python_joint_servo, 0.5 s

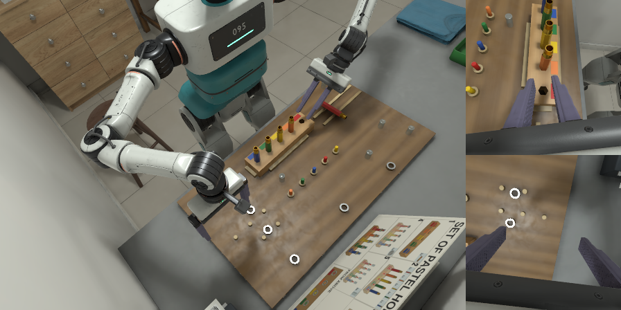R joints 91 58 -79 89 -90 102 -152, 494 -358 174, 0 0 -100, 6 -100 0, 128. L joints 93 60 -104 124 110 -47 -22, 354 77 110, -5 -63 -77, -96 -19 22, 29. Torso joints 338. Base. Camera 809 -448 970, -48 24 -84, 62 77 -14
right.servo_j([1.593, 1.006, -1.380, 1.547, -1.564, 1.780, -2.659])
right.gripper.move(0.128)
left.servo_j([1.623, 1.039, -1.820, 2.167, 1.923, -0.819, -0.379])
left.gripper.move(0.029)
torso.move(0.338)
base.move(0.000, 0.000, 0.000)

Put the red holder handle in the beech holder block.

right.servo_j([1.595, 1.006, -1.386, 1.547, -1.563, 1.776, -2.659])
left.servo_j([1.735, 0.752, -1.954, 1.660, 2.254, -1.404, 0.258])
torso.move(0.339)
